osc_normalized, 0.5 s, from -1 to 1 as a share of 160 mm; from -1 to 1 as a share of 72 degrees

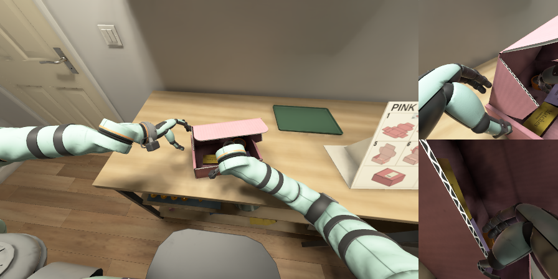R 448 -45 33, 16 -34 -93, 96 29 6, 34, tips 12 16 104, 18 63 105, 3 63 106. L 430 130 144, 10 -53 -84, -96 16 -22, 60, tips 13 -3 104, 18 -75 106, 3 -76 106. Base. Head 6 44. Camera 141 11 509, 62 8 -78, 11 -99 -1

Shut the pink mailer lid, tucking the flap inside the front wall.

[-0.006, 0.005, -0.023, 0.011, 0.022, -0.020, -0.22, -0.001, -0.015, 0.000, 0.000, 0.015, 0.000, 0.000, 0.016, 0.000, 0.000, 0.000, 0.000, 0.000, 0.000, 0.000, -0.49, 0.000, 0.000, 0.000, 0.000, 0.000, 0.000, 0.000, 0.000, 0.000, 0.000, 0.000, 0.000, 0.000, 0.000]
